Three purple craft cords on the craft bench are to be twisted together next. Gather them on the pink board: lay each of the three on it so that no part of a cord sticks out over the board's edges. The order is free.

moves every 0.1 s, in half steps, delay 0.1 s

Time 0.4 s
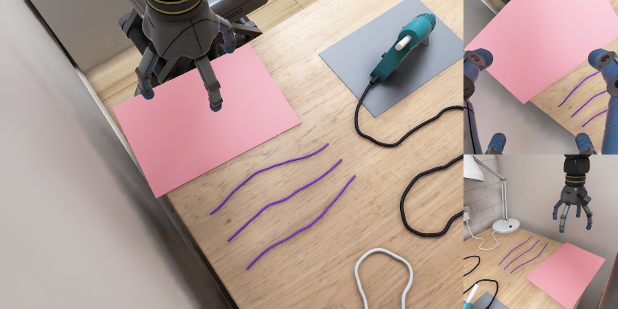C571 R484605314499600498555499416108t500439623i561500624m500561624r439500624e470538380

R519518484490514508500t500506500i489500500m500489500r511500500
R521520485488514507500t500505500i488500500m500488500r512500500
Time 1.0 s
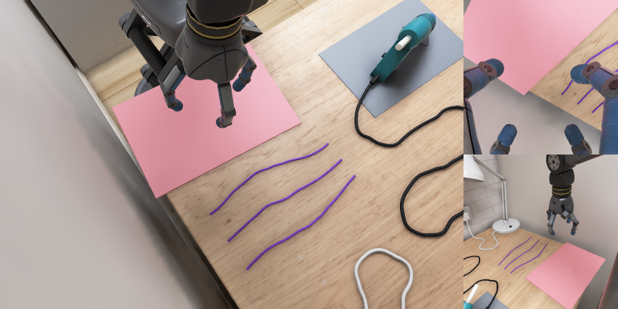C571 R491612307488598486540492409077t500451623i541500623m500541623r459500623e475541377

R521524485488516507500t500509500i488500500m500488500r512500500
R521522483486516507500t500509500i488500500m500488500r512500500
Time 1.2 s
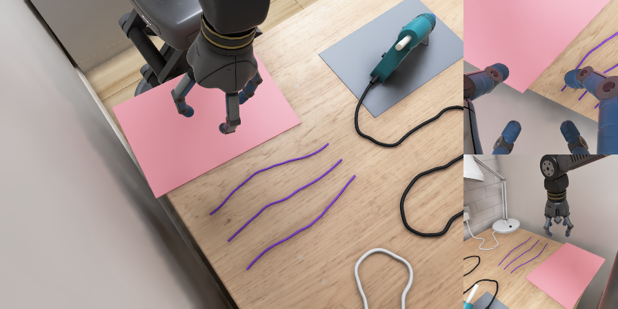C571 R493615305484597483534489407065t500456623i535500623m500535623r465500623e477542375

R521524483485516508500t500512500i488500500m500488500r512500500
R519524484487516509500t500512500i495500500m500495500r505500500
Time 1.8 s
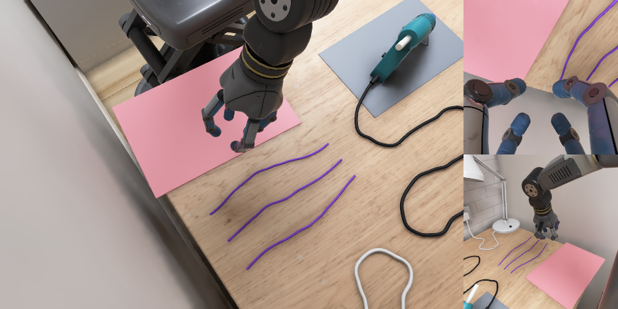C571 R499624299471592474518478404034t500475623i522500623m500522623r478500623e485547369

R518526486487516509500t500510496i485500494m500485494r515500494
R518528486488516507500t500518492i478500487m500478487r522500487
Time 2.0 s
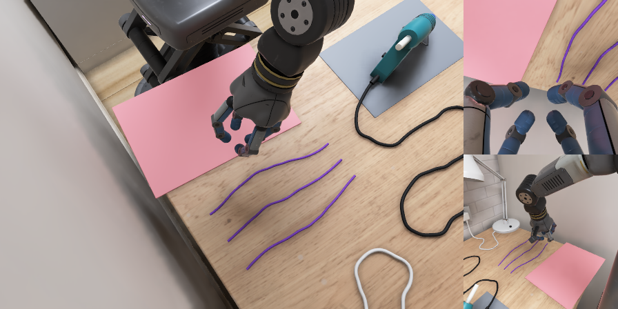C571 R501627297466590472513474404026t500478622i518500622m500518622r482500622e488550367

R516528488488516507500t500499501i505500502m500505502r495500502
R514530487487516509500i512500505m500512505r488500505
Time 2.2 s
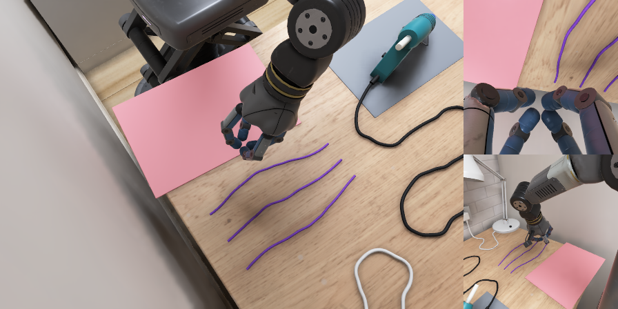C571 R503630295461587470507470405006t500488618i507500616m500508617r493500616e491554364

R515530490487516509500
R513530491488514507500
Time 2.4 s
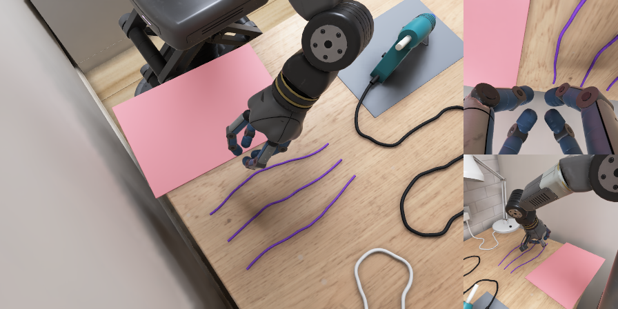C571 R504634293456584469502466406027t500479623i519500622m500519622r481500622e494558362

R511532490488514507500
R510534492486516507500
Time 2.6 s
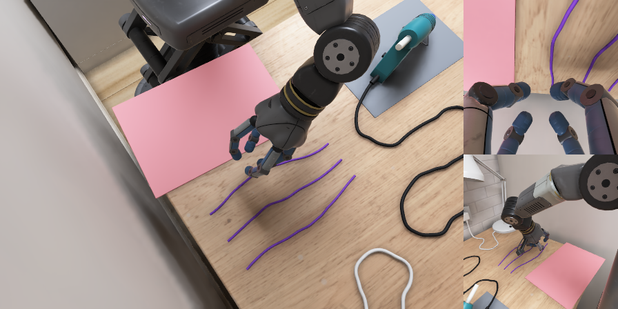C571 R506637292452582467498462407031t500477623i522500623m500522623r478500623e497562360

R507532496488516507500
R504528499490512508500
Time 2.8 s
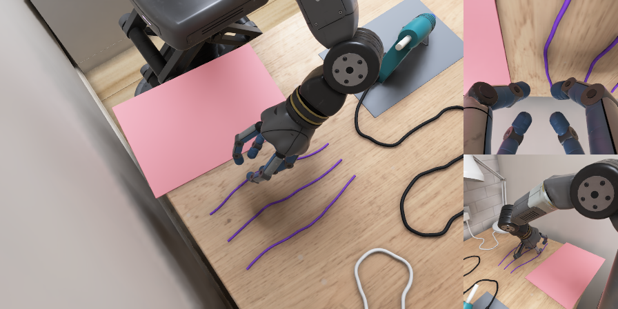C571 R507641291448579467494458410031t500477623i522500623m500522623r478500623e500566359

R502522501492508506500
R500514500495506503500
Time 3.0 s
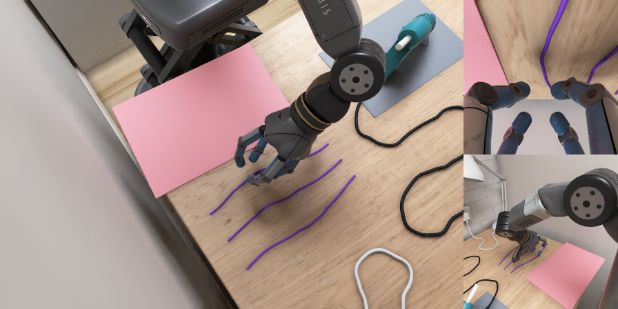C571 R507644291445576466492455411031t500477623i522500623m500522623r478500623e501569358

R498506501498504501500
hold
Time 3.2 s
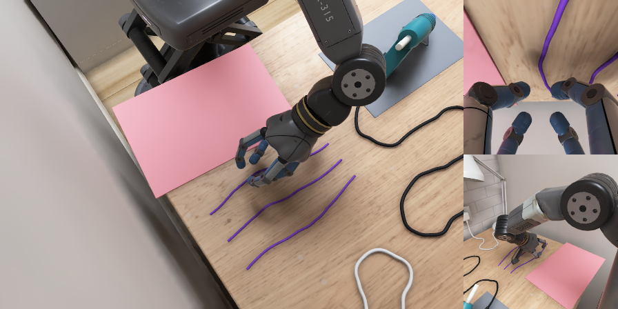C571 R507645291444575467490454412031t500477623i522500623m500522623r478500623e502570357

R499498502
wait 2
R499506502
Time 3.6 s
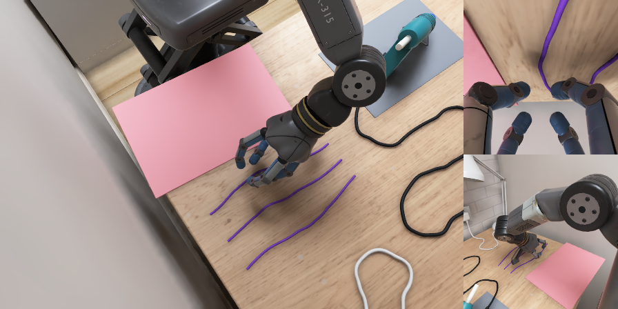C571 R507645291443575467490454412031t500477623i522500623m500522623r478500623e502570357

R499516502498498499500
R500520500
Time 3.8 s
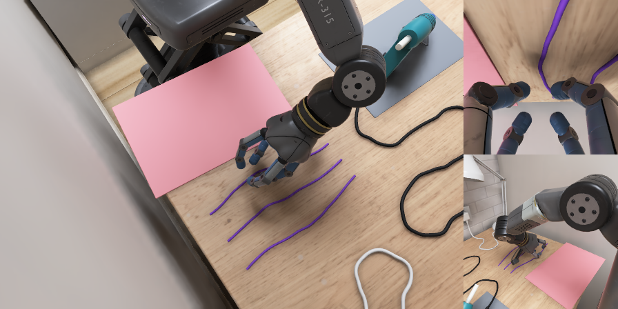C571 R507646291444575466491454412031t500477623i522500623m500522623r478500623e502571357

R500514500
R499508502
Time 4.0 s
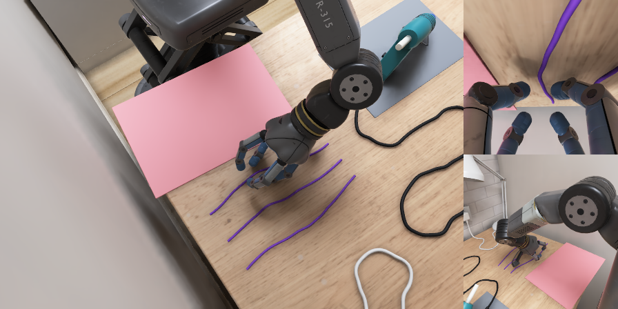C571 R507648290444575466491453412031t500477623i522500623m500522623r478500623e503572357

R498506501
R498504501
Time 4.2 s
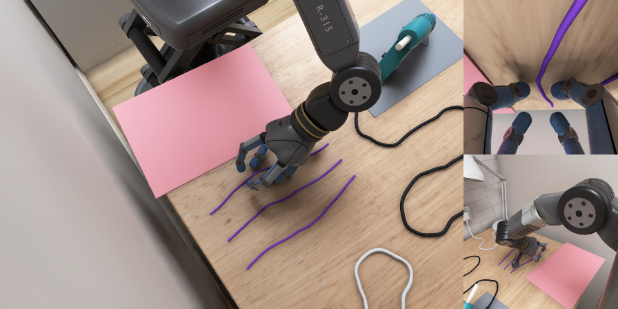C571 R507649291444575466491453412031t500477623i522500623m500522623r478500623e503573356

hold
hold
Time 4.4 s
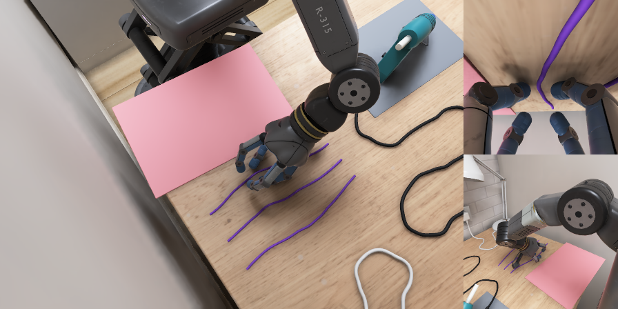C571 R507650291444575466491453412030t500478623i522500623m500522623r478500623e503573356

R499502502
R499506502
R499508502t500498501
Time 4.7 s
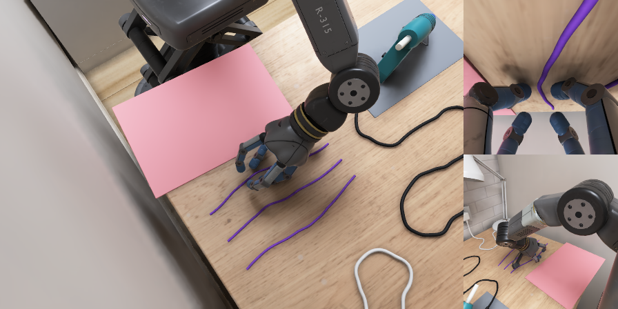C571 R507650291444575466491453412029t500479622i521500623m500522623r478500623e503573356

R498508501
R498508499t500496502i503500501
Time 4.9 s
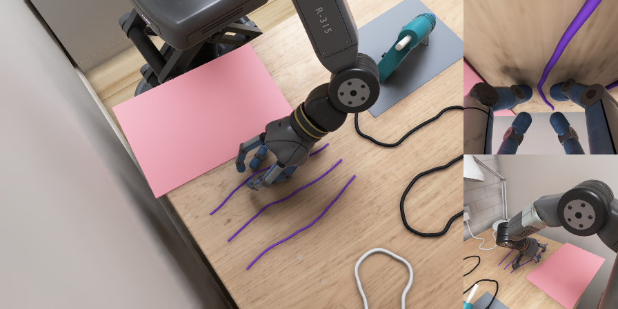C571 R507650291444575466491453412028t500481622i520500622m500522623r478500623e503573356

R498508499t500495502
Rt500494502
Rt500493503i505500502
Rt500500502i498500501m500495500r505500500
R499508502t500501502
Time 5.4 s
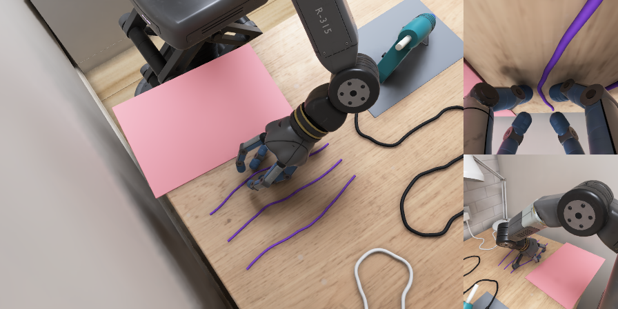C571 R507650291444575466491453412027t500481622i520500622m500522623r478500623e503573356

Rt500502501i497500501m500495500r505500500
R499508502t500503501i497500501m500495500r505500500
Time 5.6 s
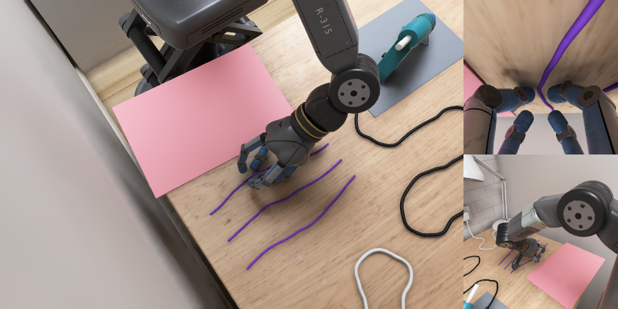C571 R507651291444575466491453412021t500484622i517500622m500519623r481500623e503573356

R499506502t500502501i497500501m500495500r505500500
R501506504t500502502i498500501m500495500r505500500
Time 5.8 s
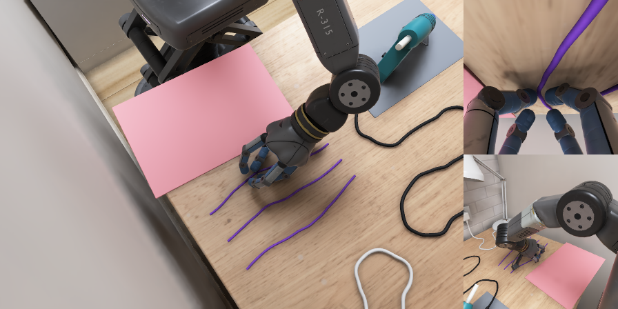C571 R508651291444575465491453412014t500488622i513500622m500516623r484500623e503574356

Rt500502501i497500501m500494499r506500499
R501508504t500502501i498500501m500494499r506500499
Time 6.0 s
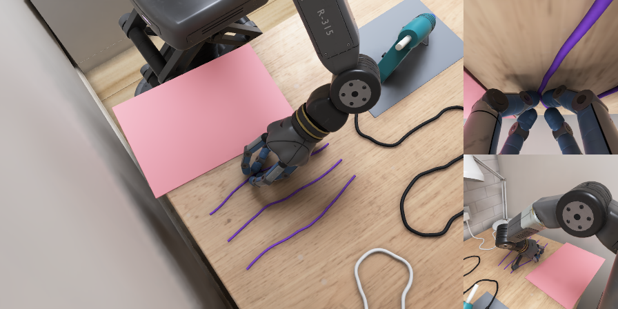C571 R508651291444575465491453412009t500490622i511500622m500513623r487500623e503574356

R501510502t500502501i497500501m500495500r505500500
R501512502t500502501i498500501m500495500r504500500
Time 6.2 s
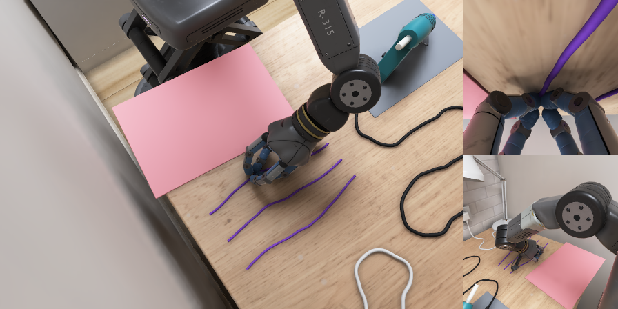C571 R508652291444575465491453412003t500493622i508500622m500510623r490500623e504574356

R501514504i498500501m500495500r505500500
Rt500497501i502500501m500494499r506500499
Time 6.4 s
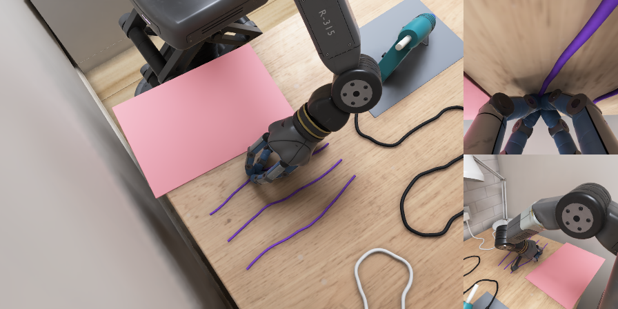C571 R509652291444575465491452412001t500494622i507500622m500509624r491500624e504574356

R499516504m500493500r506500499
Rm500492501r508500501
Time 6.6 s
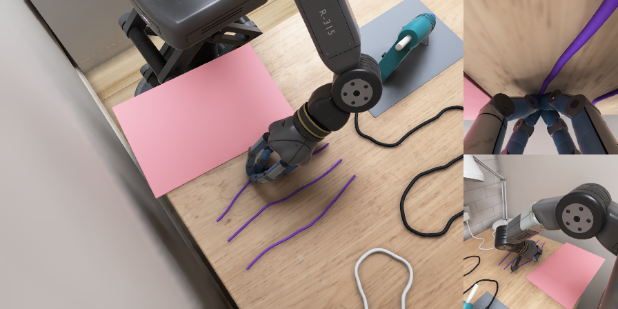C571 R509652291444575465491452412001t500494622i507500622m500508624r492500624e504574356

Rt500497502m500491500r509500501
Rm500491499r510500499
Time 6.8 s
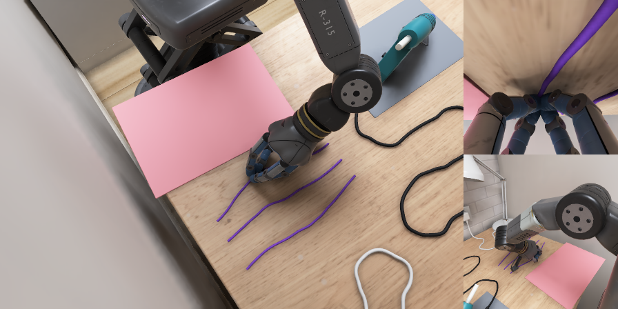C571 R509652291444575465491452413000t500494621i507500621m500507627r492500628e504575356

R501512504t500508496i487500492m500476485r523500483
R501504504t500518487i473500478m500460467r538500465
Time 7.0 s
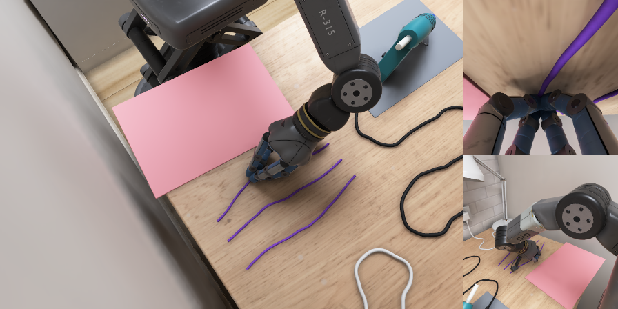C571 R509652291444575465491452413000t500494621i506500622m500506628r494500628e504575356

R499494504t500526478i464500464m500452449r545500448
R498480506m500452450r544500451
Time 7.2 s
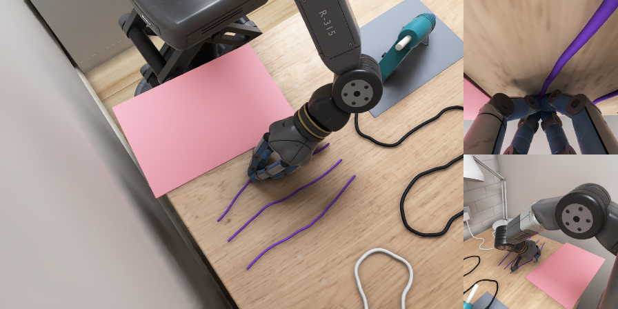C571 R509652291444575465491453412000t500495621i506500621m500504627r496500626e504574356

R496468507m500453451r543500454
R494462509t500520485i470500474m500458463r539500464
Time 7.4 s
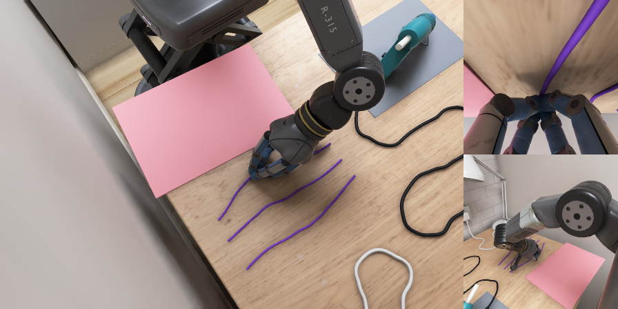C571 R509649292444575465491453412000t500495621i506500621m500504627r495500626e503572357

R491464510t500515490i476500482m500466474r532500474
R494476507t500510494i482500489m500472482r526500482
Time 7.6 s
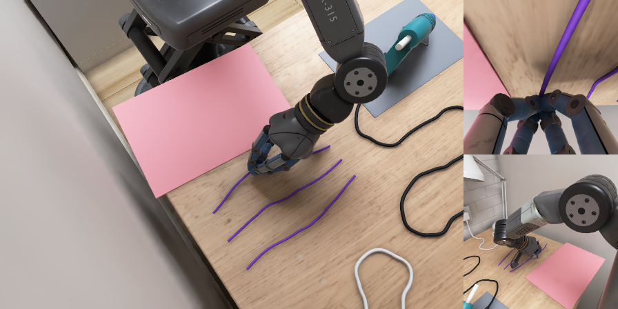C571 R508646293444575465491453412000t500495621i506500621m500504627r495500626e503570358

R497490503t500511493i482500488
hold
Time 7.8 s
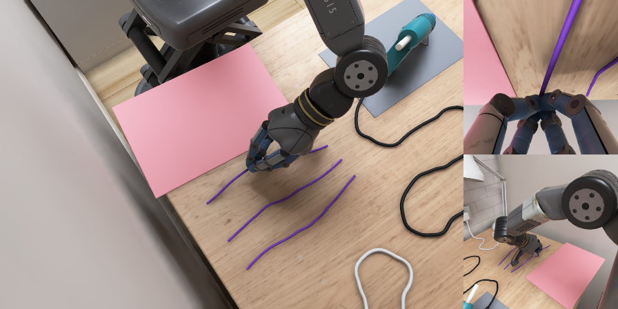C571 R508644293444575466491453412000t500495621i506500622m500505627r495500626e502568359

Rm500471481
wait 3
R499496504
hold
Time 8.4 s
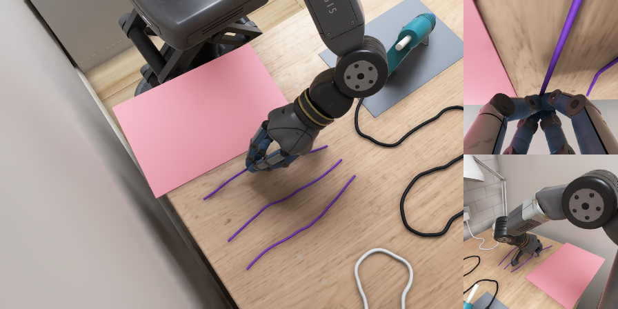C571 R508644293444575466491453412000t500495621i506500622m500505627r494500626e502568359

hold
R498498501
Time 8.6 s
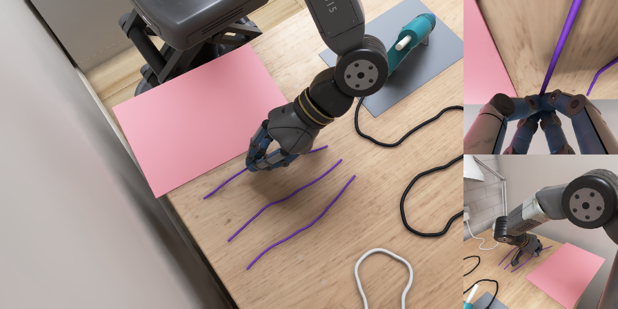C571 R508644293444575466491453412000t500495621i506500622m500505627r494500626e502568359

hold
R497484503
R497458505
R483436510
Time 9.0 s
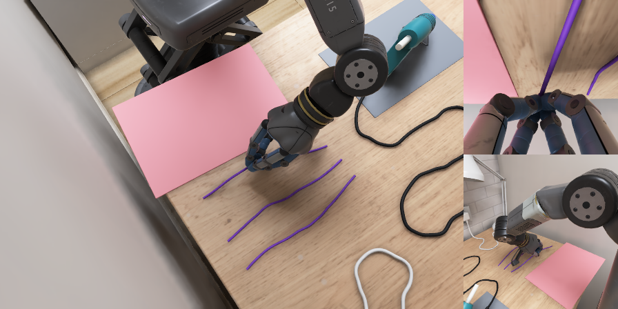C571 R507641294444575466491453412000t500495621i506500622m500505627r494500626e501565360

R460424518
R443428534500502500500
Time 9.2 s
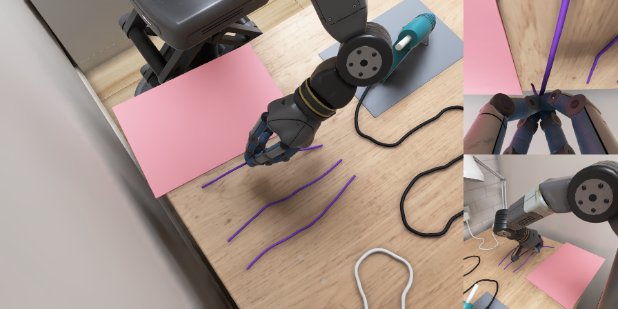C571 R505634295444575466491453412000t500495621i506500622m500505627r494500626e497559363

R437446556t500512492i479500485m500469478r529500479
R436464570502502501500t500515489i476500481m500465473r533500474
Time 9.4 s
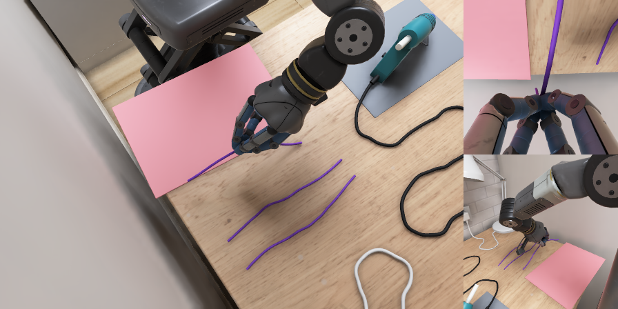C571 R498627299444575466491453412000t500495621i506500622m500505627r494500626e492551369

R438482577502504501500t500518487i472500477m500461468r536500469
R439496581t500520485i469500473m500458463r539500464
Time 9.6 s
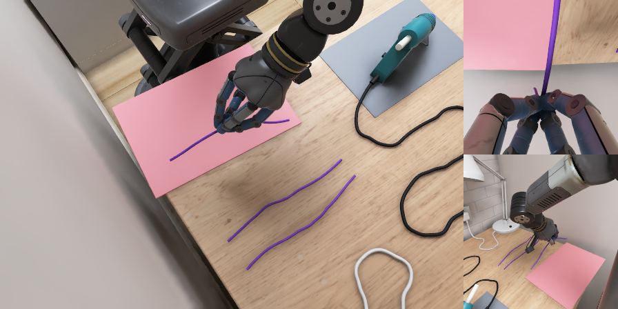C571 R491624307444576466490453412000t500495621i506500622m500504627r494500626e487545375

R439510581t500522482i467500469m500456457r542500458
R444530576t500524479i465500464m500454451r544500453
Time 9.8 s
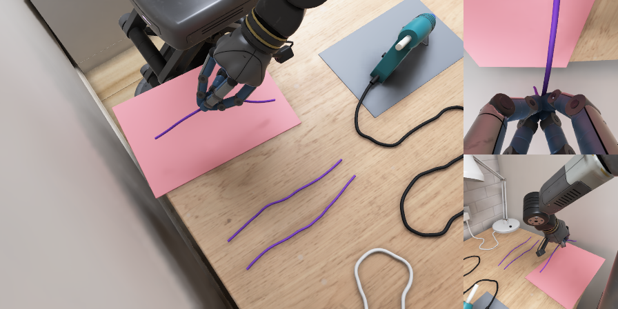C571 R485624316444576466490453412000t500495621i506500622m500504627r495500626e483541381

R451552566502504501500
R464568550t500522481i467500468m500456456r542500457
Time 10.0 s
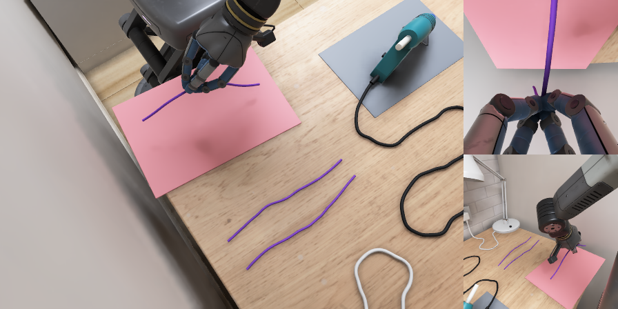C571 R479629324443575467489453412000t500495621i506500622m500503627r495500626e482540382

R477578531t500520485i469500473m500459463r540500463
R487574517t500516489i474500480m500464472r534500472
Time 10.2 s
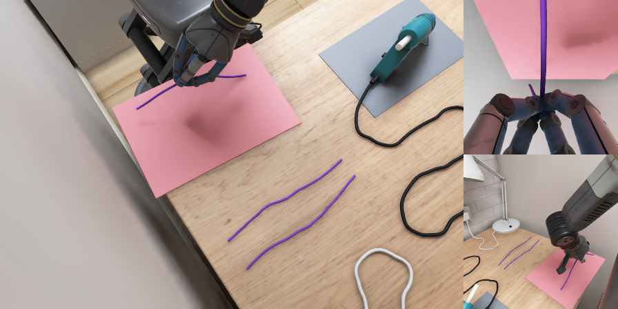C571 R476635328443575468489454412000t500495621i506500622m500503627r495500626e482540381

R494558509t500518486i471500475m500461466r538500466
R497540505t500521483i468500471m500458460r541500461
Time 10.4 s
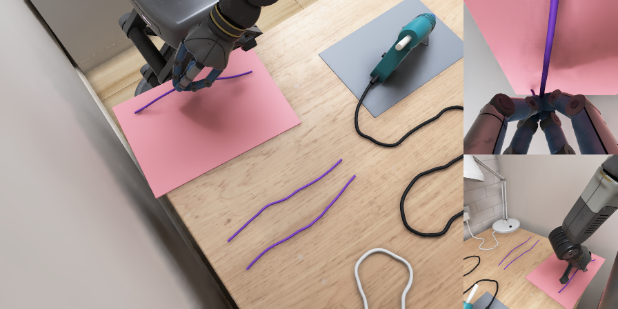C571 R475645330442575468488454412000t500495621i506500622m500504627r494500626e487545375

R499524504t500520484i469500473m500458462r540500463
R499510502t500515490i476500482m500466474r533500474
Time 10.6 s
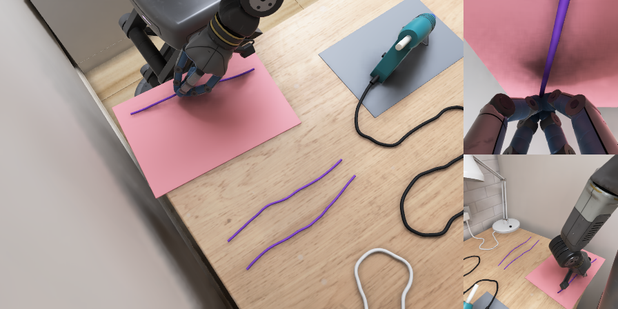C571 R475649330442575468488454412000t500495621i506500622m500503627r495500626e488546373

Rt500510494i482500488m500473482r527500482
hold
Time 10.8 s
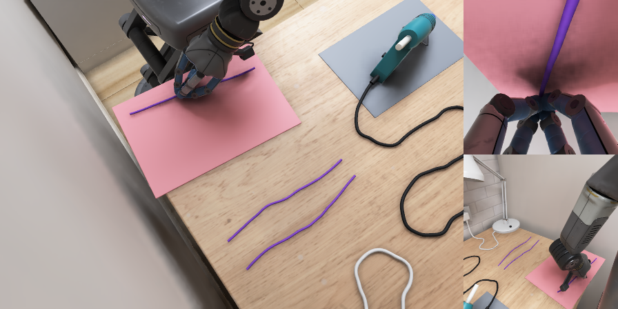C571 R475650330443575468488454412000t500495621i506500622m500503627r494500626e489547373

Rr527500481
Rt500511493
Rt500509494i484500489m500475484r524500483
R498494501t500499498i496500495m500491492r509500491
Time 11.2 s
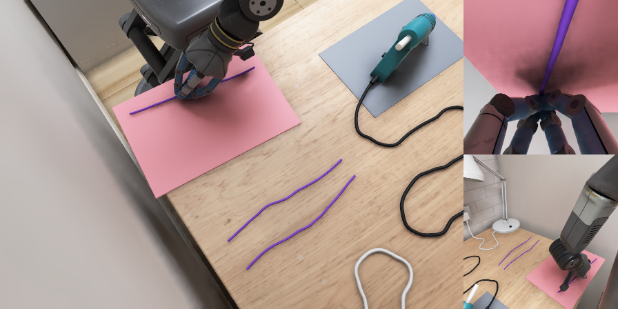C571 R475650330443575468488454412000t500495621i506500622m500504627r494500626e489547373

R496492499t500488501i509500500m500511498r492500496
R496492499t500485502i514500501m500519498r486500497
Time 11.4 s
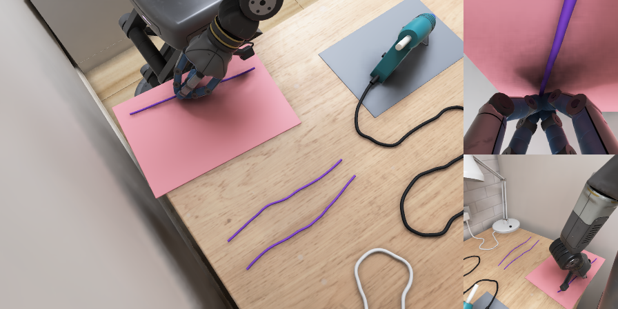C571 R474649330443575468488454412000t500493620i508500621m500506626r492500624e488546373

R496488501t500486503i514500503m500515498r487500499
R496482501i509500502
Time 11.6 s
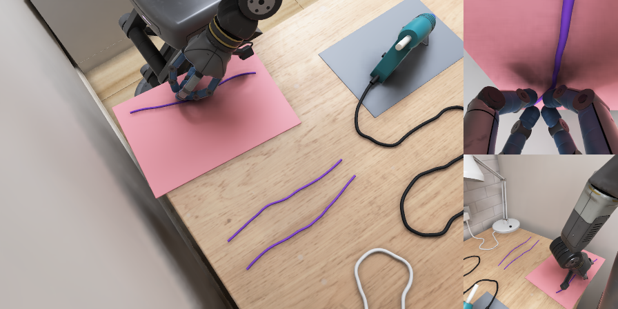C571 R474648330443575468488454412021t500482623i517500622m500516624r484500623e487546374

R501474496m500504499
R509464488
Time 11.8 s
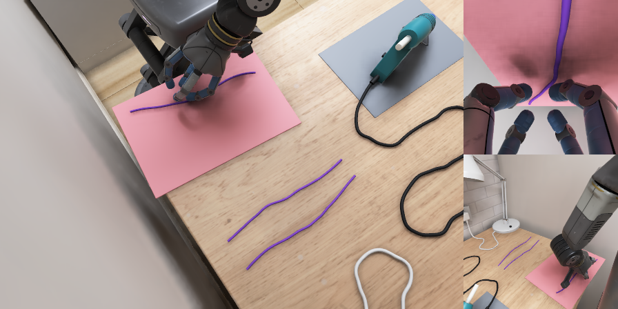C571 R474646329443576468488454412026t500479623i520500623m500519624r481500623e487545375

R524460471500498500500
R542464451
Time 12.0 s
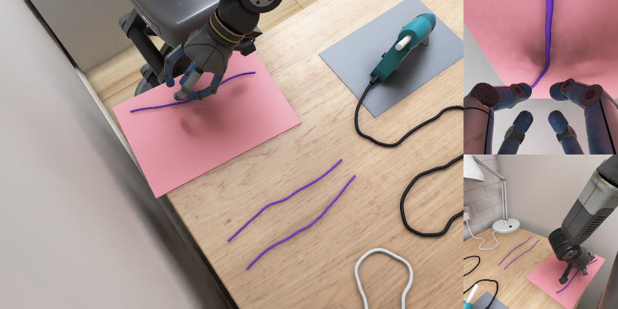C571 R476641326443576468489454412028t500479623i521500623m500520623r480500623e485543377

R555472434498496499500
R561480425
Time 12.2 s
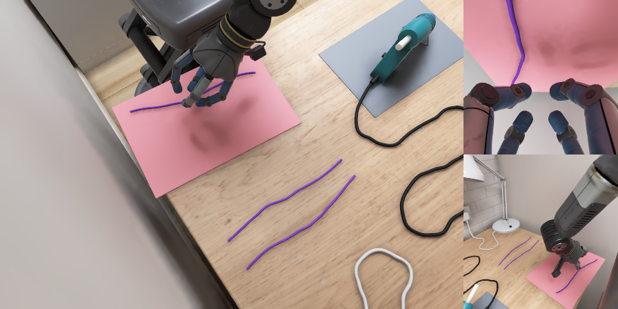C571 R481639321443576468489454412028t500479623i521500623m500520623r479500623e486544376

R562488422499496502500
R561496421499496502500
